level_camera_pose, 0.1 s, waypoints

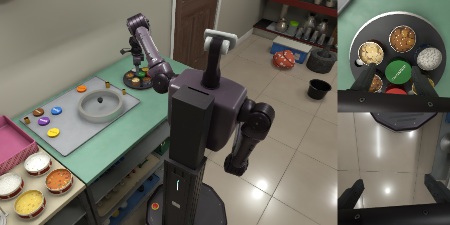R 425 1119 1097, 0 100 0, -86 0 51, 110. L -176 966 1478, -1 100 0, -13 0 99, 64. Base. Camera 1851, 2 67 74, 100 -3 0
R606780524500600500414500551110 L456742620499600500487500599064 B500500500

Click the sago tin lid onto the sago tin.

L449739615500600500487500599076
